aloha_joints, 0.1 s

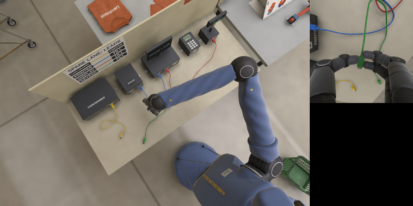R joints 120 20 -121 102 -60 21 -13, 775 -12 106, 5 8 -100, -100 -8 -5, 8, tips 0 -17 158, 15 11 160, -15 15 160. Torso joints 572. Base. Camera 633 99 1339, 12 -12 -99, -69 -72 1
[2.091, 0.344, -2.105, 1.780, -1.044, 0.369, -0.226, 0.05, 0.000, -0.017, 0.158, 0.015, 0.011, 0.160, -0.015, 0.015, 0.160, 0.572, 0.000, 0.000, 0.000]

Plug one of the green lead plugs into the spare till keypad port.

[2.113, 0.416, -2.064, 1.805, -1.091, 0.376, -0.021, 0.00, 0.000, 0.000, 0.148, 0.015, -0.002, 0.153, -0.015, 0.000, 0.152, 0.572, 0.000, 0.000, 0.000]
